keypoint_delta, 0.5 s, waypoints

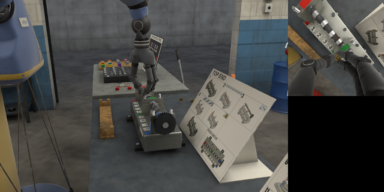R -10 318 1044, 1 100 1, 82 0 -57, 4, tips 0 -13 176, 15 13 177, -15 13 177. Base. Camera 513, -1 31 95, 100 2 0

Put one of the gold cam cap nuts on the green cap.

R501512500503501497496501502t500505498i500496499m500495498 B500500500
